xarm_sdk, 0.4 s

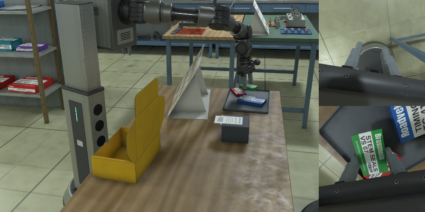R 489 -641 57, 0 -17 -98, -100 6 -1, 53. L 407 170 152, 21 0 -98, 0 -100 0, 40. Base. Camera -1289 -1483 726, 72 59 -37, 63 -78 -3
right.set_servo_cartesian([488.6, -641.5, 57.3, -179.7, -10.0, -93.3])
right.set_gripper_position(413)
left.set_servo_cartesian([407.3, 170.2, 151.5, -179.9, -12.2, 0.1])
left.set_gripper_position(310)
base.move(0.0, 0.0, 0.0)

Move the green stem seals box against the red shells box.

right.set_servo_cartesian([483.5, -618.6, 56.7, -180.1, -9.9, -111.6])
right.set_gripper_position(370)
left.set_servo_cartesian([407.3, 170.3, 151.4, -179.9, -12.2, 0.1])
